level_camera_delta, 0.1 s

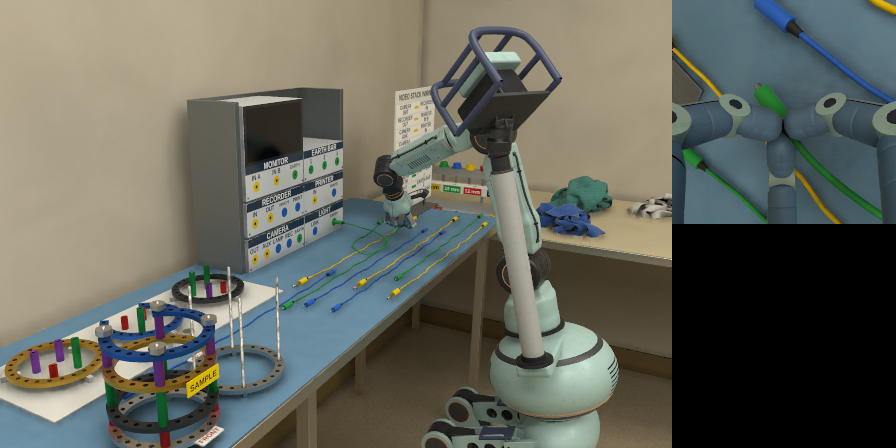R 228 573 1961, 31 81 50, -40 59 -71, 5, tips 0 -10 131, 9 4 132, -10 4 132. Base. Camera 606, 0 28 96, 100 0 0

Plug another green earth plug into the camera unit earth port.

R500490500500500500495t500503499i493497495m508497495 B500500500
